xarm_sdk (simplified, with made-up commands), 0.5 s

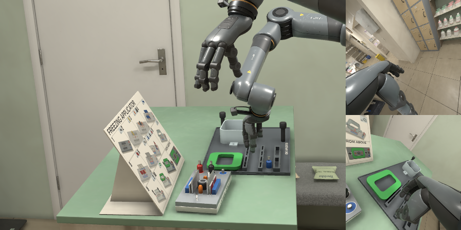R 475 -191 99, 1 1 -100, 7 -100 0, 31, tips 17 23 123, 26 70 124, 6 70 124, -13 40 66. L 602 337 463, 0 0 -100, -71 -70 0, 96, tips 17 13 122, 29 -106 123, 6 -107 125, -18 -107 121. Camera 682 1517 748, 2 -96 -29, -100 0 -7
right.set_servo_cartesian([474.8, -190.8, 99.3, -179.8, -0.8, 3.8])
right.set_gripper_position(272)
right.move_thumb(16.6, 22.9, 123.4)
right.move_index(25.6, 70.0, 124.5)
right.move_middle(5.6, 70.2, 124.3)
right.move_ring(-13.1, 39.9, 66.2)
left.set_servo_cartesian([601.6, 336.5, 463.0, 179.9, -0.1, -45.2])
left.set_gripper_position(850)
left.move_thumb(16.9, 12.6, 122.0)
left.move_index(29.1, -106.0, 123.5)
left.move_middle(5.6, -106.9, 124.6)
left.move_ring(-18.0, -107.0, 121.0)

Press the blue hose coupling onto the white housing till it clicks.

right.set_servo_cartesian([415.5, -212.8, 77.0, -180.0, -0.1, -0.7])
right.set_gripper_position(264)
right.move_thumb(16.6, 23.9, 123.4)
right.move_index(25.7, 69.6, 124.5)
right.move_middle(5.6, 71.0, 124.2)
right.move_ring(-13.2, 39.9, 66.3)
left.set_servo_cartesian([601.7, 336.6, 462.7, 179.9, 0.0, -45.2])
